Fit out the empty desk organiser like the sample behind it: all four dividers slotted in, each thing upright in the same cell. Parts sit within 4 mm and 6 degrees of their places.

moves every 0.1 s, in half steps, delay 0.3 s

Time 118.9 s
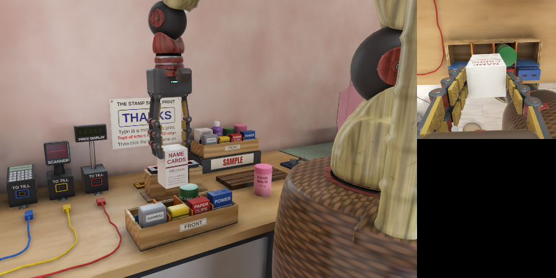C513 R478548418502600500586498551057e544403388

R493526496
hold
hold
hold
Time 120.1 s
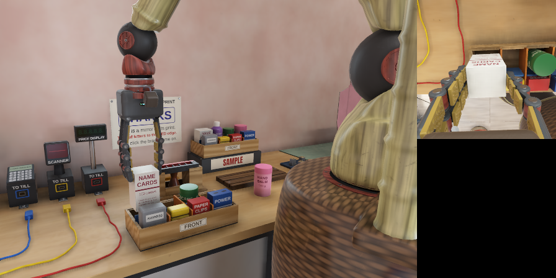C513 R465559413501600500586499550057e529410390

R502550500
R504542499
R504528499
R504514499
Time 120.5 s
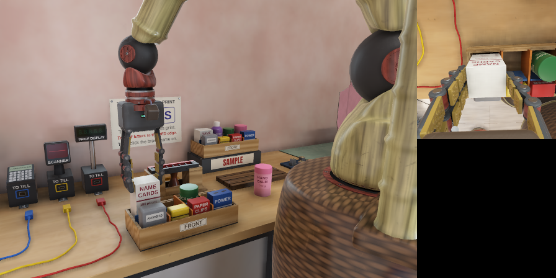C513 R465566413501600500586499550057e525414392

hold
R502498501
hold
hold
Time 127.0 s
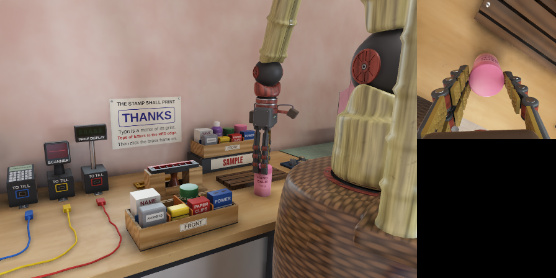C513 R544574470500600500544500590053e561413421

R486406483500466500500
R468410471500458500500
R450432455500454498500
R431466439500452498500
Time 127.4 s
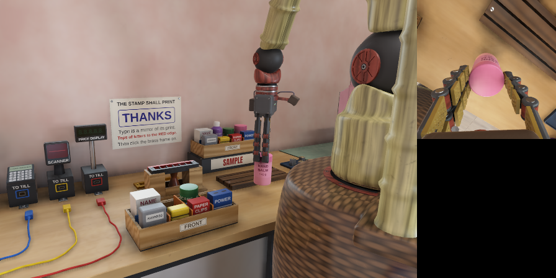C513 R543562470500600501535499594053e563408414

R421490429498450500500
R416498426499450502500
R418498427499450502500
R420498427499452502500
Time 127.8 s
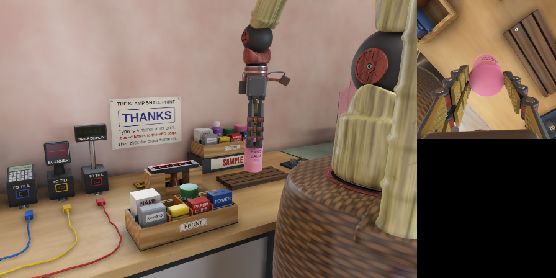C513 R533551460501600501503499600053e563402400

R421502429499454502500
R424508432499456502500
R434514442498464500500
R455520458499478502500
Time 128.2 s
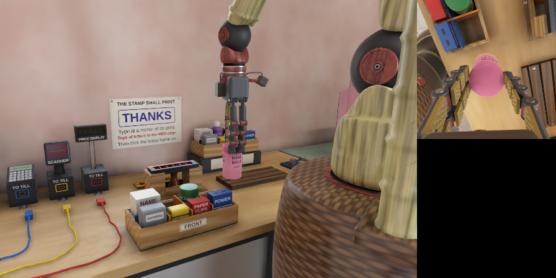C513 R516552446501600502470499595053e559401395

R475518475
R493510489499498502500
hold
hold
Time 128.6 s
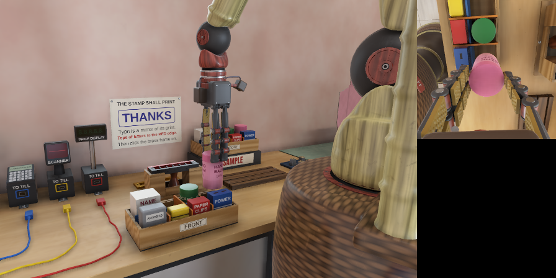C513 R504555436500600502450499587053e553402393

hold
hold
R502496501
R505496503
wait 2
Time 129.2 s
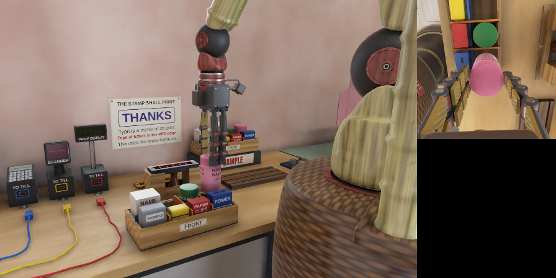C513 R503556435500600501450499587053e552403394

hold
R500504498
R497510497
R498514499
R500516500
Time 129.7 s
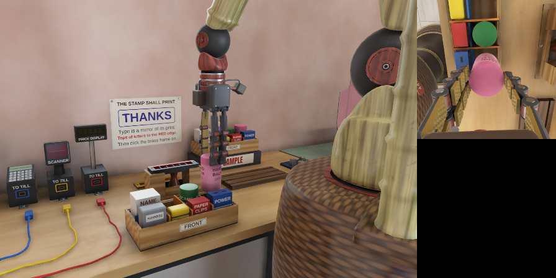C513 R504556435500600501450499587053e552403394

R502528500
R504542499
R502550500
R502548501
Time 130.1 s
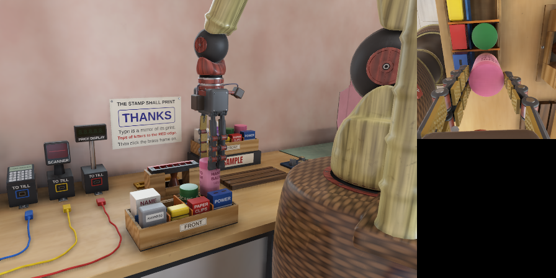C513 R503559435500600501450499587053e550404395

R504536499
R504522499
R504508499
hold
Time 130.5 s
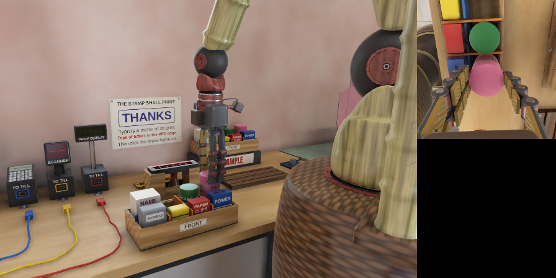C513 R503569435500600501450499587053e544409401

hold
R502496500
hold
hold
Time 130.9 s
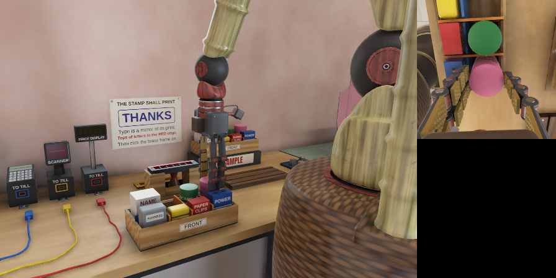C513 R503572435500600501450499587053e542411402

hold
R502498501500500500511
hold
hold
hold
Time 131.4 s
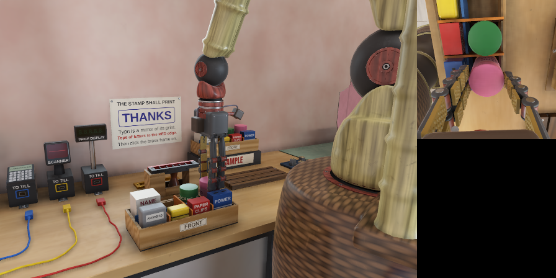C513 R503572435500600501450499587053e542411402

hold
hold
R504488499
R508466500
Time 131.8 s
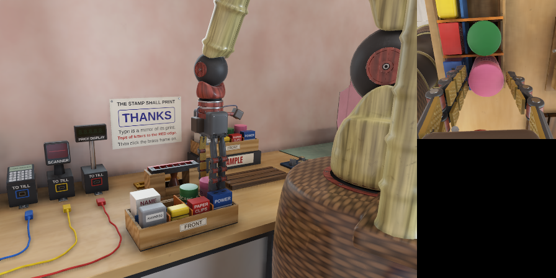C513 R503572435500600501450499587064e542411402

R525448508
R560446525500504500500
R592456539500506500500
R608470548500510500500
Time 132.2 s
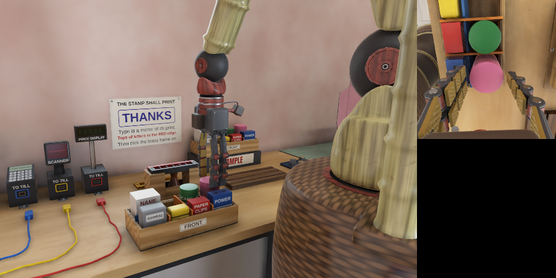C513 R503568435500600501450499587064e543409401

R613480548500512500500
R613486548500512498500
R613488548501512498500
R613490550501512496500
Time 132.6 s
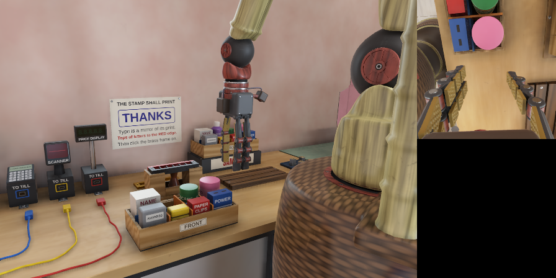C513 R521561443499600501454499589064e556404398

R615492548501514496500
R615496548501514498500
R615498548501514498500
R615498548501512496500
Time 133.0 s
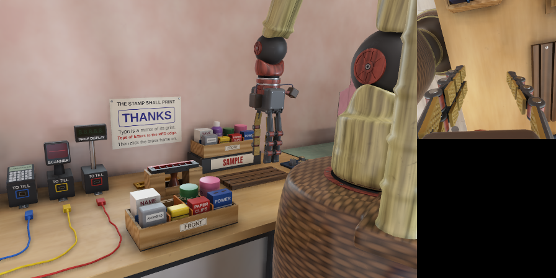C513 R543559453499600500462499592064e565402398

R615496548501512496500
R615498548501514496500
R615498548501514498500
R614500546501512498500
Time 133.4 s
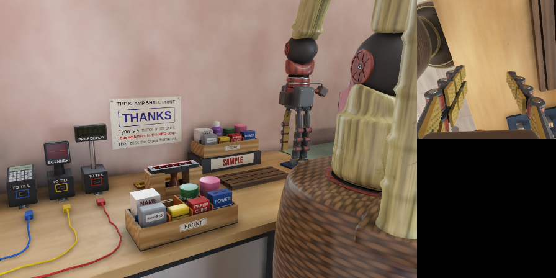C513 R565558462499600501470499595064e572403402

R612498547501512496500
R612498547501514496500
R612498547499514496500
R614498546500514498500
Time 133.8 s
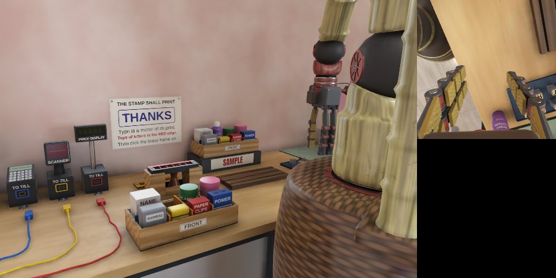C513 R588559472498600501479499598064e580404409

R612498547501512498500
R610498547501510498500
R601498541501508498500
R580500532
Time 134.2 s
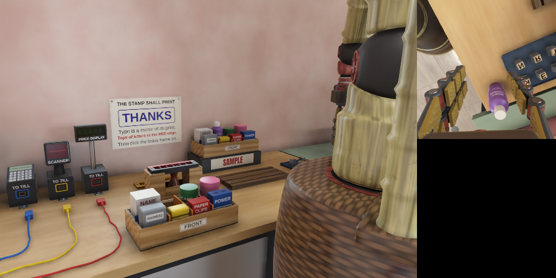C513 R610559482499600500488500599064e590408417

R554500520
R525498510
hold
hold
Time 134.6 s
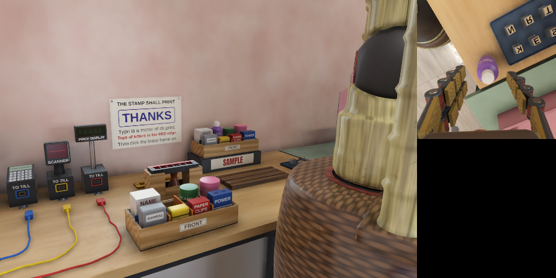C513 R628559490499600501492499600064e599412423

hold
R501498498
hold
hold
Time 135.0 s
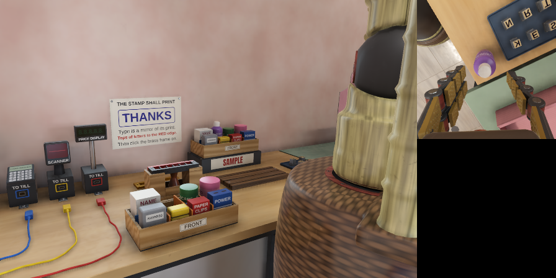C513 R630559491500600501492499600064e600413425

R499496496
hold
hold
hold
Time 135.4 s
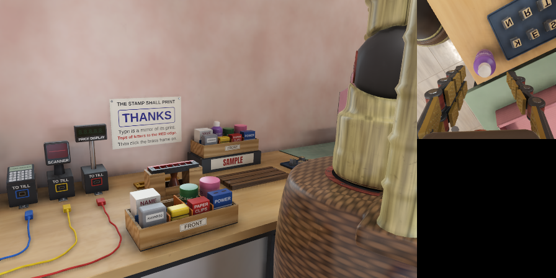C513 R630559491500600501492499600064e601413425

R499512496500500500476
R499526494
R498532492
R499524496
R499522496
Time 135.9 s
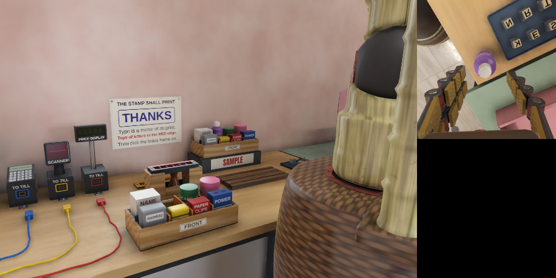C513 R630560491500600501492499600064e601413425

R499520496
hold
hold
hold
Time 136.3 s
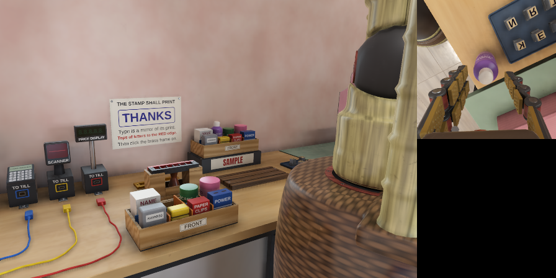C513 R630566490500600501492499600054e602416428

hold
hold
hold
R500498498500500500480
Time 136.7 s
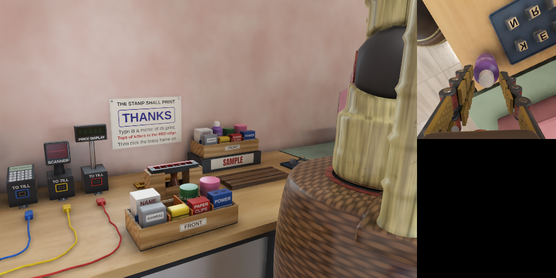C513 R630568490500600501492499600040e602417429

hold
hold
hold
hold
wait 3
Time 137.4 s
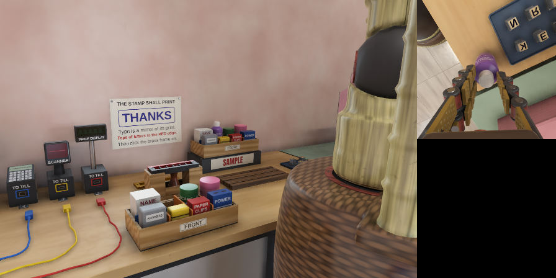C513 R630568490500600501492499600029e602417429

R501492496500500500497
R499474496
R497452495
R485422491
R471404482500498500500
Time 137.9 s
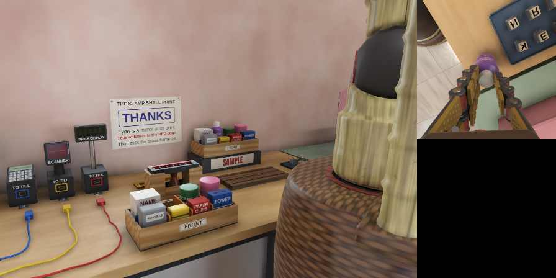C513 R630568490500600501492499600023e602417429

R451400475500496500500
R435408469500492500500
R418424460500492500500
R411436458500492500500
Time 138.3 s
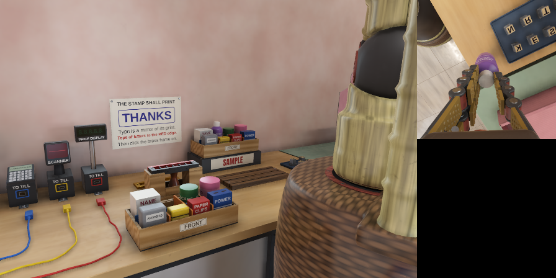C513 R626552488500600501492499600023e598410420

R404450452499490502500
R400458453499490502500
R397466451499490502500
R395470450499492502500
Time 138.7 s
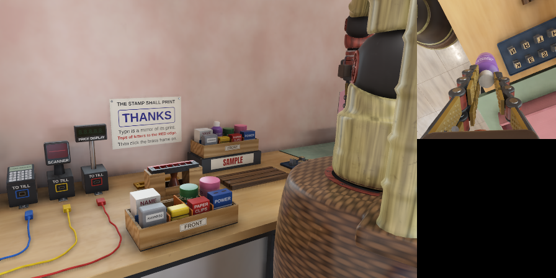C513 R609538481501600501486499599023e587401405

R393476448499492502500
R393482448500490502500
R393486448500490502500
R393488448499490502500
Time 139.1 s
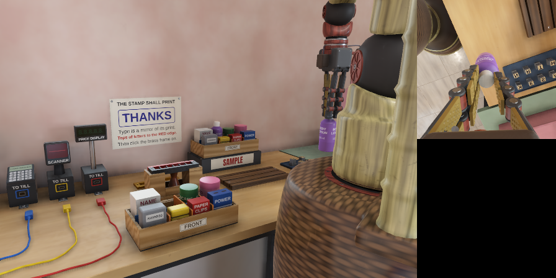C513 R589532471501600501480499598023e579397391

R393490448499490502500
R393494450499490502500
R393496448499492502500
R391496449499492504500
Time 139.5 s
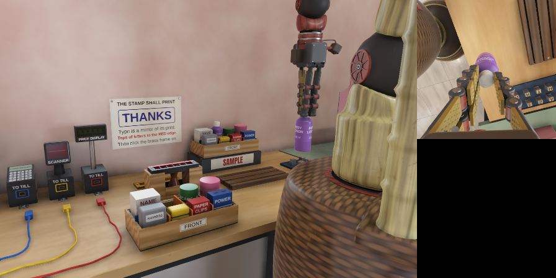C513 R567529461501600501474499596023e576395380

R391498449499490504500
R391498451499490504500
R393498450499490502500
R393496450499492502500
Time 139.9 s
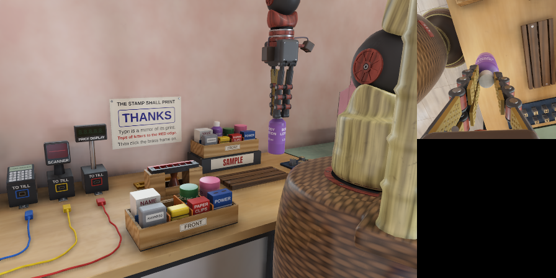C513 R546529451501600502468499595023e576395374

R393496448499492502500
R391498449497490505500
R391498451497490505500
R393498450499492502500
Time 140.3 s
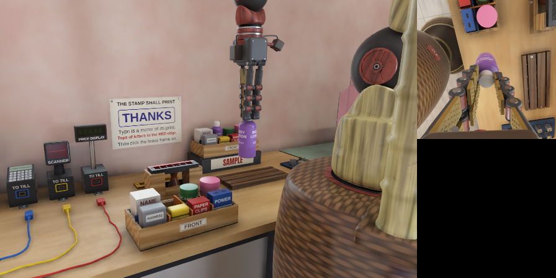C513 R524529441502600502462499593023e575395375

R393498450499492502500
R395500450499490502500
R397516451499490502500
R407536455499492502500
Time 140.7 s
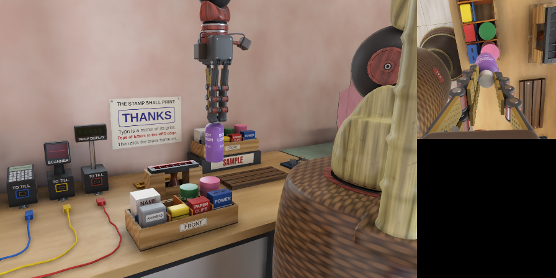C513 R503529431502600502457499590023e569396379

R428566466499494502500
R451584477499494504500
R476580487
R492560494
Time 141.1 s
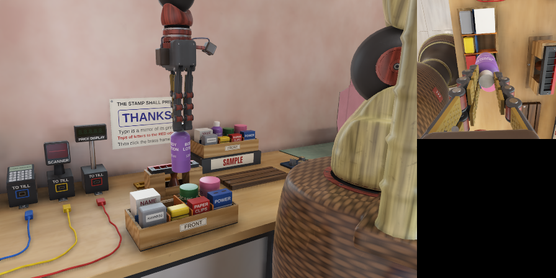C513 R483534422502600502451499587023e556398384

R500530500499500502500
R504510499
hold
R502498500
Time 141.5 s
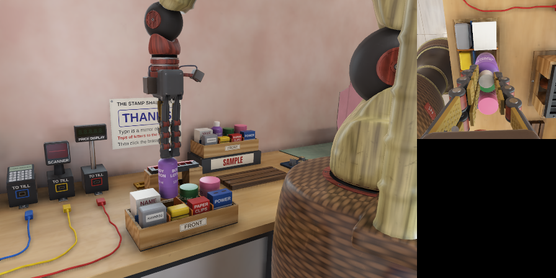C513 R478549420500600502450499586023e544403388

hold
R502500501
R504506501
R504512501
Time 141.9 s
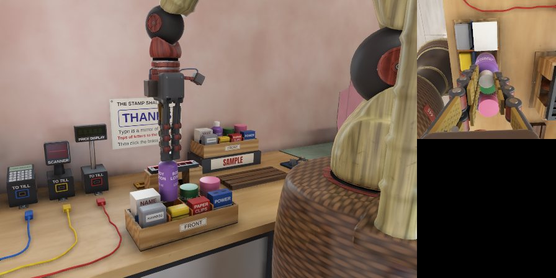C513 R478550420500600501450499586023e543404389

R504514501
R502522501
R502538501
R502548500
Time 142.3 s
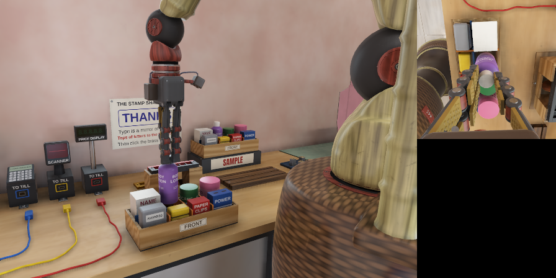C513 R478552420500600501450499586023e542404389

R502550500
R504542499
R504528501
R504514501
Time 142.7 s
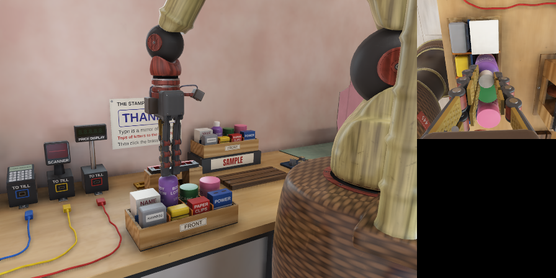C513 R478560420500600501450499586023e537407392

hold
hold
R504500499500500500521
hold
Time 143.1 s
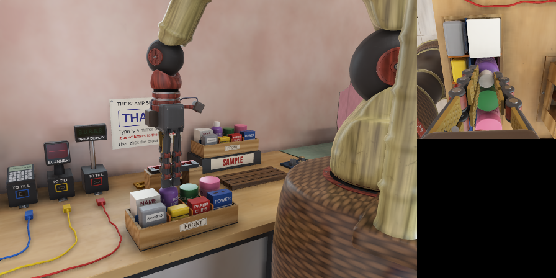C513 R478566420500600501450499586023e533411394

hold
hold
R502498500
hold
hold
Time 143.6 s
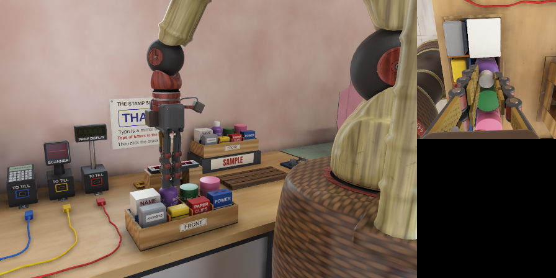C513 R478566420500600501450499586025e533411394

hold
R502494500
R502478500
R504458499
R504434501
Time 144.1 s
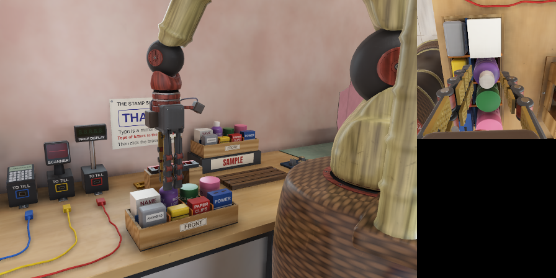C513 R478567420500600501450499586044e532411394

R504418501
R500406502
R502408500
R502424500
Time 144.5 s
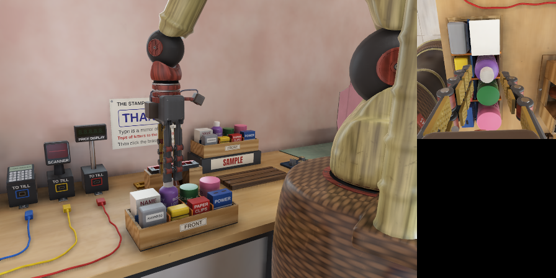C513 R478560420500600501450499586044e537408392

R502444500
R502470501
R502488501
hold
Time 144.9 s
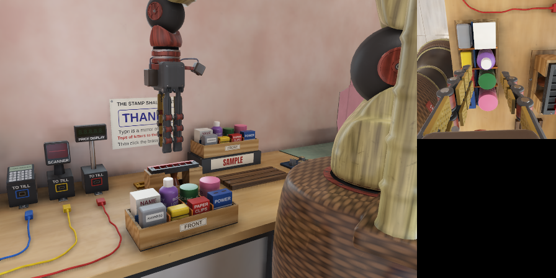C513 R478542420499600501450499586044e548401387

hold
hold
hold
hold
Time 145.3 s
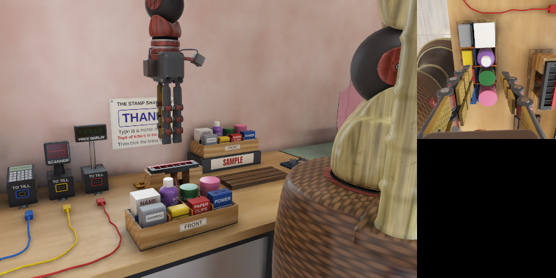C513 R478539420500600501450499586044e549400386

R504496501
R505496503
hold
hold
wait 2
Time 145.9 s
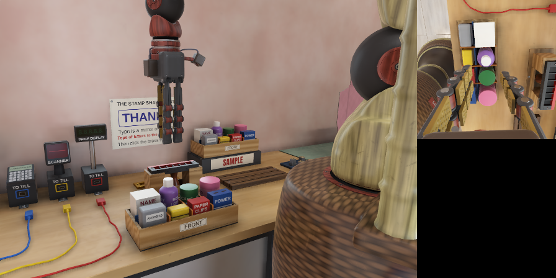C513 R478539420500600501450499586044e550400386

hold
hold
hold
hold
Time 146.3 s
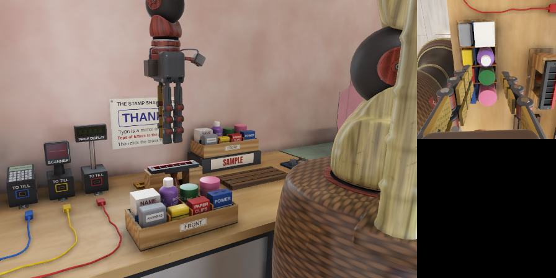C513 R478539420500600501450499586044e550400386

hold
hold
hold
hold
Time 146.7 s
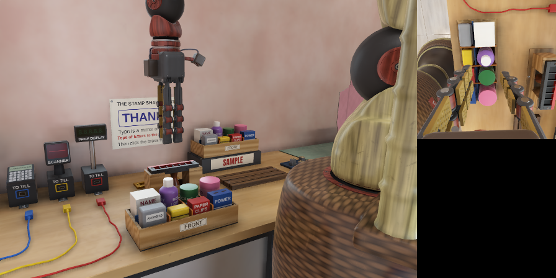C513 R478539420500600501450499586044e550400386

done
